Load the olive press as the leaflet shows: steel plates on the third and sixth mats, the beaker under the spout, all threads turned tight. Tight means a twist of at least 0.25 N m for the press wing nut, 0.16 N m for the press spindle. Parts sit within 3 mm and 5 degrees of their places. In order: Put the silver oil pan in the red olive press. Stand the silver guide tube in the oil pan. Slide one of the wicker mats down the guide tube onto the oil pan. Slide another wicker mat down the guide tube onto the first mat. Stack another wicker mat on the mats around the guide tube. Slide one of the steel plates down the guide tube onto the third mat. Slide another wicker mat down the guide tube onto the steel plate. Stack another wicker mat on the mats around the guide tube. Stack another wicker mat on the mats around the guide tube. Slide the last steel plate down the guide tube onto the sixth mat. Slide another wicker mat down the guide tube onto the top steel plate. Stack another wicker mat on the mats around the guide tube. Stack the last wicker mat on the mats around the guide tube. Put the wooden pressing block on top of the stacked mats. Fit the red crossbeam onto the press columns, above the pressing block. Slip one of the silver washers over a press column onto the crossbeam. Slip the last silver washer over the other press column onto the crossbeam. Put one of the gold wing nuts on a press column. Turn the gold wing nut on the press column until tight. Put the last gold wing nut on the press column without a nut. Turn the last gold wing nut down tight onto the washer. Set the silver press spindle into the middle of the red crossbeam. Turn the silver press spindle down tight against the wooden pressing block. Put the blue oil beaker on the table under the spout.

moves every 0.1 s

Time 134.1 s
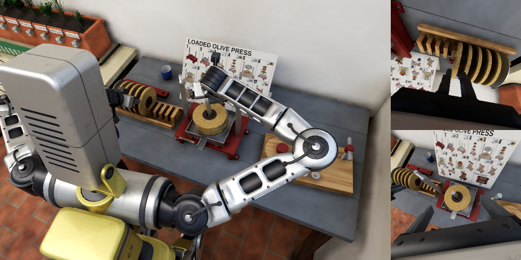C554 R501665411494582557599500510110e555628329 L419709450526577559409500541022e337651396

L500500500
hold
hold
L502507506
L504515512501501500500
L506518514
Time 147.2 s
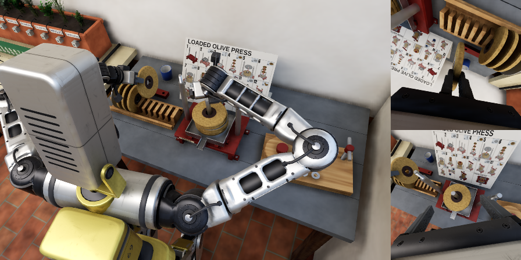C554 R501665411494582557599500510110e555628329 L430688460542572555410524537014e341646398

L542462497496498482500e516493509
L541462497496498483500
L541462496496498483500
L541462496496498482500
L541462496496498482500
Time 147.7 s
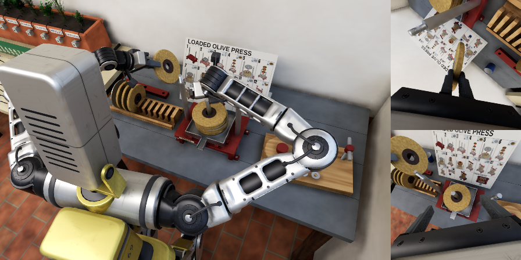C554 R501665411494582557599500510110e555628329 L453667458562560550422556530014e351643403

L541463495496497482500e521493508
L542464492496497482500e521493507
L543466489496498483500e523496507
L542474485496498483500e523501507
L540484480496498482500e522507507
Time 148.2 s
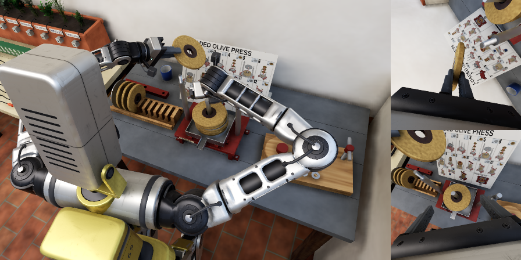C554 R501665411494582557599500510110e555628329 L476650451577542549444580520014e364641407

L534502473496498482500
L527518468496498483500
L519529467495498483500
L513535468495498482500
L509538470496498482500
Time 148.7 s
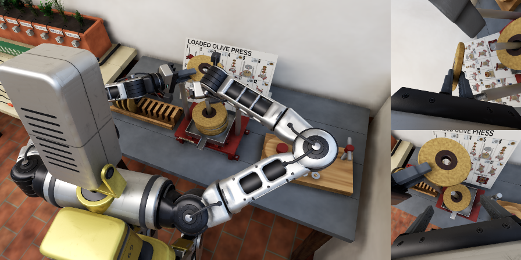C554 R501665411494582557599500510110e555628329 L487662435584523549469594510014e370663408

L507538471496498482500
L505536473496498483500e505568474
L503533477497498485500
L503525483498499489500e506549469
L502517489498499493500e506536473
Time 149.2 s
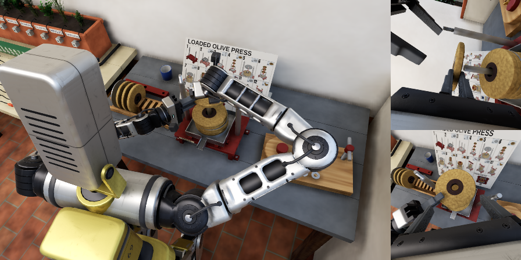C554 R501665411494582557599500510110e555628329 L489680422586502551497600502014e372698394

L501508494e504520484
Le501507494
L500499500501500499500
hold
hold
